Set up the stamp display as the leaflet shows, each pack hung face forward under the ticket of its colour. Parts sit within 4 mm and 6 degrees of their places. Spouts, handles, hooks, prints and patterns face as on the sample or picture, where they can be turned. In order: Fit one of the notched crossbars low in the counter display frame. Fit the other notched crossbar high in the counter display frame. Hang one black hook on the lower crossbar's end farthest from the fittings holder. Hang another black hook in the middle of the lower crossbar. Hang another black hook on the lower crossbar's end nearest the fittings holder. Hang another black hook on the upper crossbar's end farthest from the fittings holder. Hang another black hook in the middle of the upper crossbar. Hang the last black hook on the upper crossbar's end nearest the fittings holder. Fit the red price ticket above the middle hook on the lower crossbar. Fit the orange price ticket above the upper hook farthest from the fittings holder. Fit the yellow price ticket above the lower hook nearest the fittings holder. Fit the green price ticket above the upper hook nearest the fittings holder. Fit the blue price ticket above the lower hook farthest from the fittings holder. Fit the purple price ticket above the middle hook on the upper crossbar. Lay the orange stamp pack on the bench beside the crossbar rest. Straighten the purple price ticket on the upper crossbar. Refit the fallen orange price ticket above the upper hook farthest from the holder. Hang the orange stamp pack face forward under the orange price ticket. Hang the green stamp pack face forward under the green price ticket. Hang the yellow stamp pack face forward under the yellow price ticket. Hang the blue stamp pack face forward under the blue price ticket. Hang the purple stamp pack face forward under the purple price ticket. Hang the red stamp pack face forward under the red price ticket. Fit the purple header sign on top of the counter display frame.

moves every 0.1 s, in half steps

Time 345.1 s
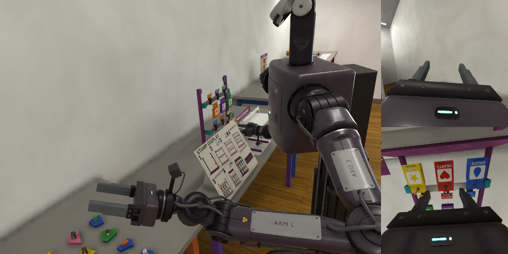C523 R555673637418502558442500418073e625623534 L438578359408463489482517597074e570597335

R486452511496500489500
R474444515487498482500
R466450521484498481500
R462464523485498486500
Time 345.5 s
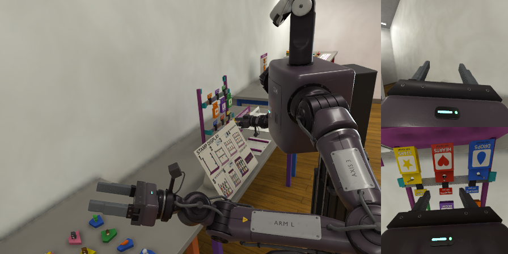C523 R550661641419515557442502418073e630617535 L438578359408463489482517597074e570597335

R462482525490498492500
R467496522
R482502513
R498500504500500500500
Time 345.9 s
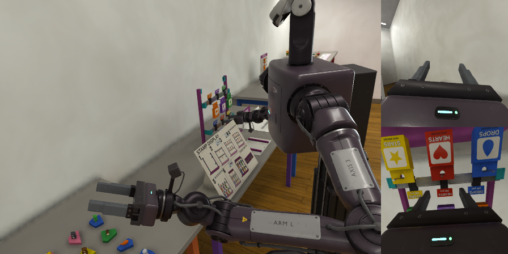C523 R543659645419520556443500418073e628617541 L438578360408463489482517597074e570597335

hold
hold
hold
hold
R500500500500500500460
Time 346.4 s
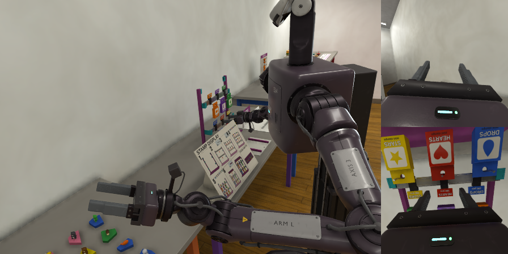C523 R543659645419521555443500418073e628616541 L438578359408463489482517597074e570597335

R502498499500500500460
R503498501500500500460
hold
R502500499500500500460
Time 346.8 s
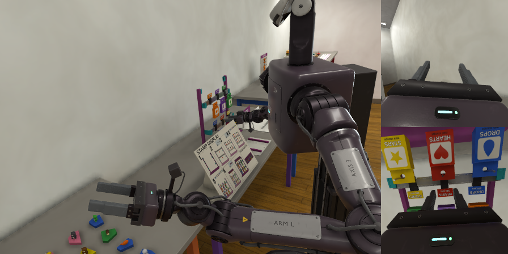C523 R543659645419521555443500418036e628616542 L438578359408463489482517597074e570597335

R502498499500500500469
R502498499
hold
hold
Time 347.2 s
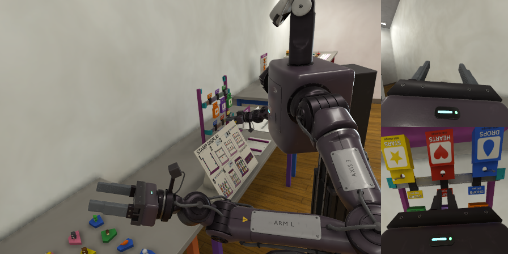C523 R543659645419521555443500418013e629616542 L438578359408463489482517597074e570597335

hold
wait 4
R494494506
R480482514
R474478518
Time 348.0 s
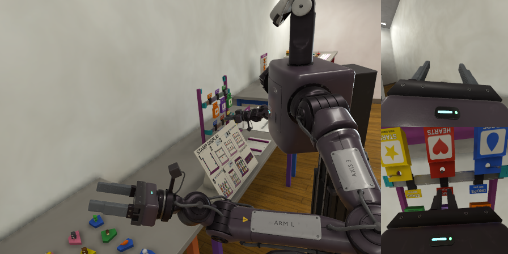C523 R540657647419521555443500418013e628616543 L438578359408463489482517597074e570597335

R475482517
R482490513
R491496508
R496498505
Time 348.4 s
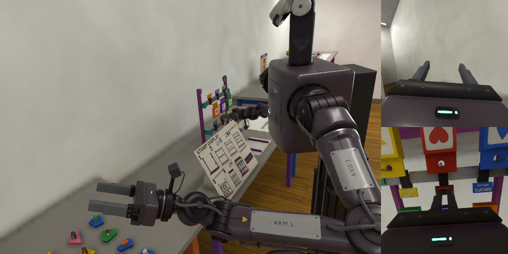C523 R536655650419521555443500418013e625616546 L438578360408463489482517597074e570597335

R498500501
R500500500
hold
R500498500
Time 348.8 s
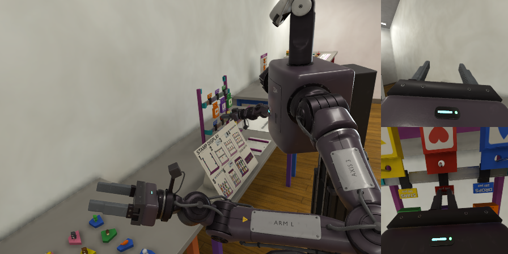C523 R536656650419521556443500418013e625616547 L438578359408463489482517597074e570597335

hold
hold
hold
hold
R503498498
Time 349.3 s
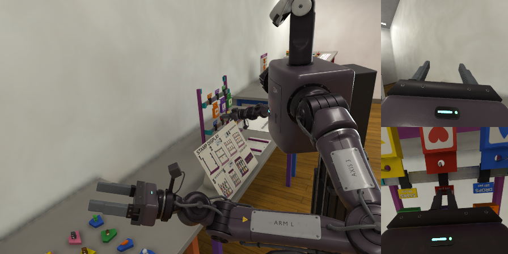C523 R535655650419521555443500418013e625616547 L438578359408463489482517597074e570597335

hold
R505498497
hold
hold
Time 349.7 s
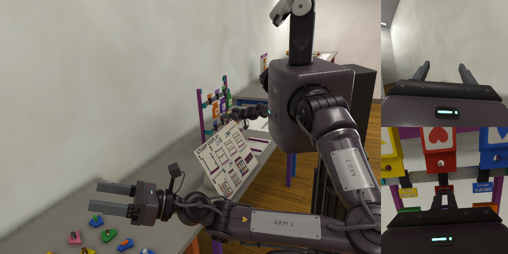C523 R536655650419521555443500418013e625616547 L438578359408463489482517597074e570597335

R505500497
R509500495
R512502493
R517508490
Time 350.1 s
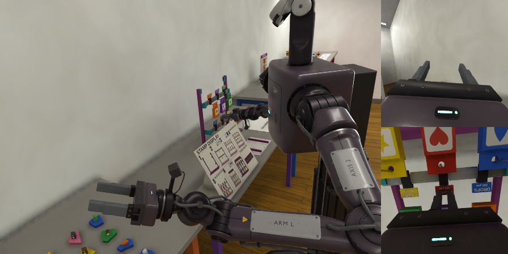C523 R537656649420521556443500418013e626616546 L438578360408463489482517597074e570597335

R522514487
R521514485
R516510488
hold
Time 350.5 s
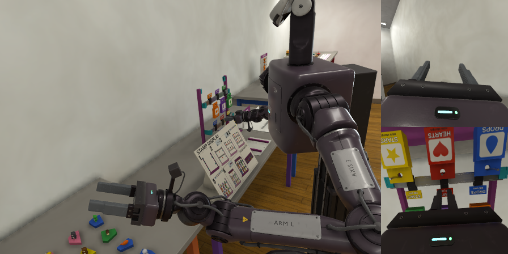C523 R541659646420521556443500418013e628616543 L438578359408463489482517597074e570597335

R503500498
hold
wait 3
R502496499
hold
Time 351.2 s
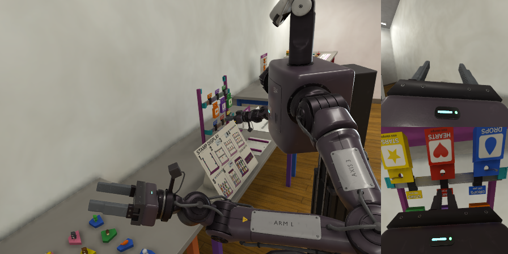C523 R541659646419521555443500418013e628616543 L438578359408463489482517597074e570597335

hold
hold
R486496476
R468494454
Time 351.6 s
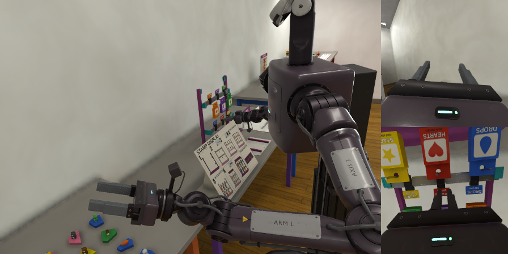C523 R539658643419521555443500418013e629616541 L438578360408463489482517597074e570597335

R458494441e501516462
R455492441e499518463
R455492445e496516470
R455490457
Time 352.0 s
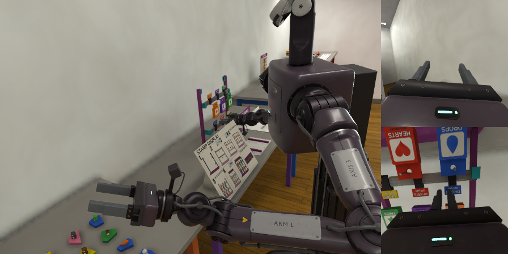C523 R530657632420521556443500418013e629620534 L438578359408463489482517597074e570597335

R462490479
R471490499
R481494507
R488498507
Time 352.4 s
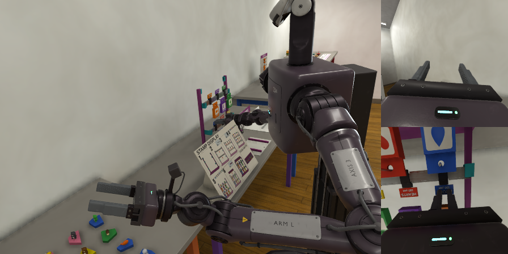C523 R523655630419521556443500418013e626621534 L438578359408463489482517597074e570597334

R496500505
R499498503
R501498502
hold
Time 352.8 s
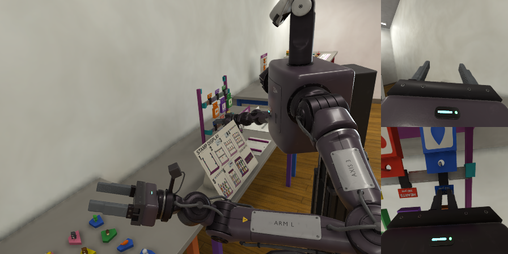C523 R522655630419521556443500418013e626622535 L438578359408463489482517597074e570597334

hold
hold
hold
hold
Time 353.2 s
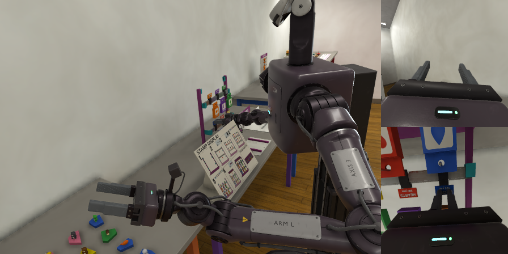C523 R522655630419521555443500418013e626622535 L438578359408463489482517597074e570597334

hold
R503500498
hold
R504498500
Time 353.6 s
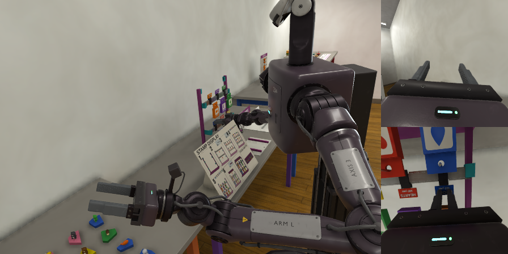C523 R522655630419521555443500418013e626622535 L438578359408463489482517597074e570597334

R504498500
R505500497
R507500496
R509500495
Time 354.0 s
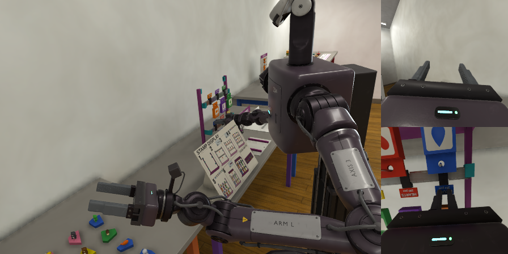C523 R523655630419521555443500418013e626621535 L438578359408463489482517597074e570597334

R514506492
R521512488
R522514487
R521512488
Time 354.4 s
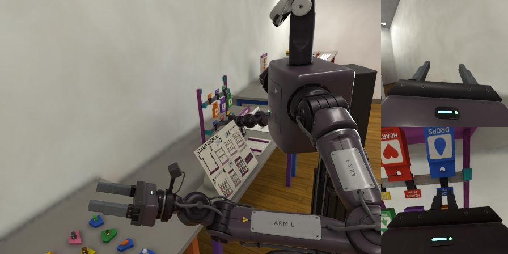C523 R527658627419521556443500418013e628621532 L438578359408463489482517597074e570597334

R514506492
R505502497
hold
hold
R525496487
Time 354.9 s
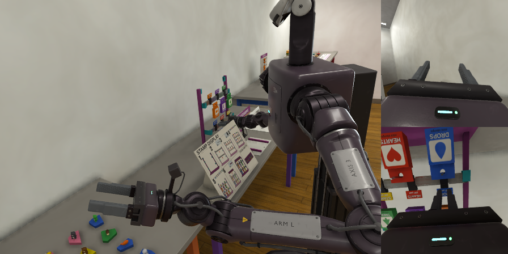C523 R528659626419521555443500418013e629620531 L438578359408463489482517597074e570597335

R548492478499502498500
R554486500498510492500e523484472
R548482530498518485500
R540480555498522480500
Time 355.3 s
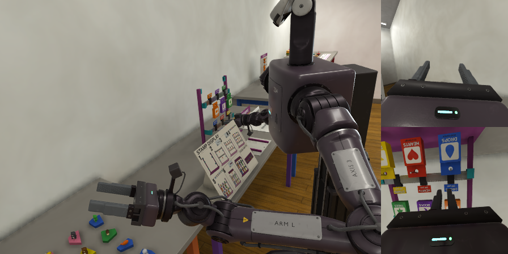C523 R537656625423525559439502421013e634617526 L438578359408463489482517597074e570597335

R533476567496526477500
R520462558496528474500
R510448540497526472500
R498432515496524470500
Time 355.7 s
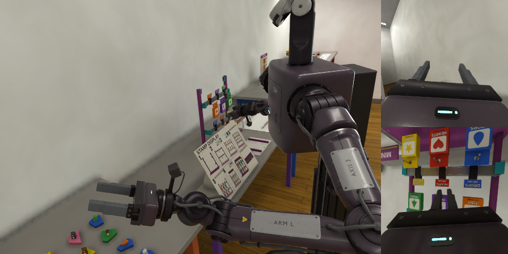C523 R543648639445541573425515435013e634614533 L438578360408463489482517597074e570597335

R486420497496520470500e491492543
R481410488496514474500e484496547
R481406488497506483500e476500549
R492418498497494499500e479504531
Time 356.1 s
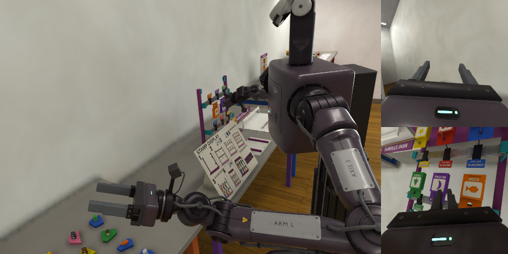C523 R539629637461551577423527442013e631613543 L438578359408463489482517597074e570597335

R503436510497484514500e489504509
R514454515497476523500e500502496
R517468518498474527500e504502488
R518476519499474529500e503504489
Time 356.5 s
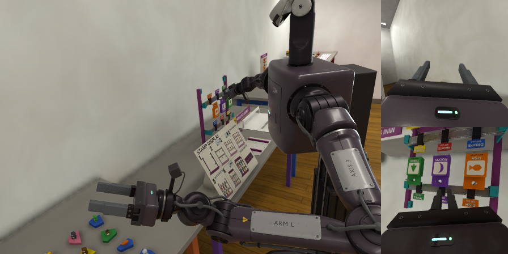C523 R540618640443546568430515431013e631614543 L438578359408463489482517597074e570597334

R515478521499474529500e498502497
R509484523499476526500e493502509
R498488524499480522500e490500518
R486496527499488514500e483500526
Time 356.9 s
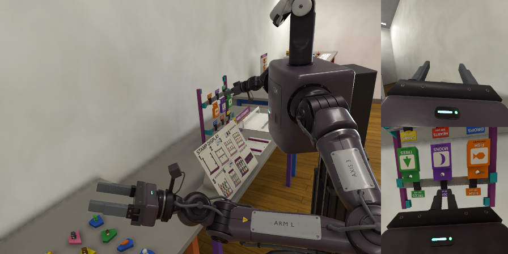C523 R542614645424533556441502419013e629614544 L438578359408463489482517597074e570597335

R476500526501494506500
R481502516501498502500
hold
hold
